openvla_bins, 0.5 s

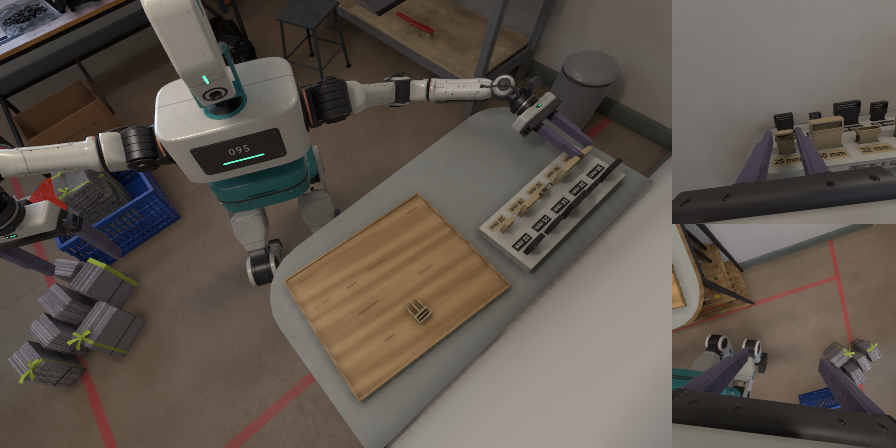R -520 74 718, 11 49 87, -97 25 -2, 128. L 639 -199 919, 65 71 -27, -76 61 -24, 41. Base. Camera 833, -11 -49 -87

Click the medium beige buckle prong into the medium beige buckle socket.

128 128 128 128 128 128 255 119 120 119 129 127 129 80 128 128 128
